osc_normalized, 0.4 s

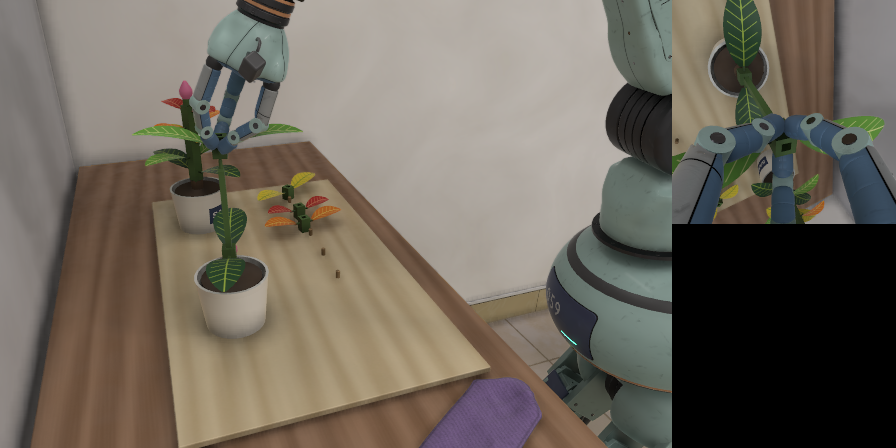R 573 28 290, 39 -2 -92, 82 -45 36, 12, tips 0 -8 147, 6 5 146, -23 12 147. Base. Camera 496 677 499, -9 -89 -45, -100 10 0

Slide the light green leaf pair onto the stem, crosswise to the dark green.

[0.005, 0.005, -0.104, -0.013, 0.000, 0.010, 1.00, 0.000, 0.000, 0.000, 0.000, 0.000, 0.000, 0.000, 0.000, 0.000, 0.000, 0.000, 0.000]
